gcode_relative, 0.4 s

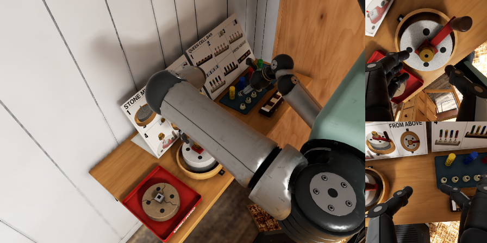R 520 -296 223, 61 -2 -79, -2 -100 1, 48, tips 0 -34 145, 23 96 135, 0 32 147, -23 102 129. L 557 -3 179, 0 -1 -100, -78 -63 1, 76, tips 0 44 145, 23 -37 147, 0 -50 147, -23 -39 146. Base. Camera 72 479 1038, 50 -44 -74, -75 -65 -13

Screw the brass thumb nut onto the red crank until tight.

T1 G91 G1 X-0.2 Y0.4 Z0.2 A0.0 B0.0 C0.0 S48.5
T2 G91 G1 X-26.1 Y58.6 Z52.7 A0.3 B0.0 C8.6 S72.3
T2 M100 (thumb) 0.0 -2.7 0.0
T2 M100 (middle) 0.0 2.8 -0.4
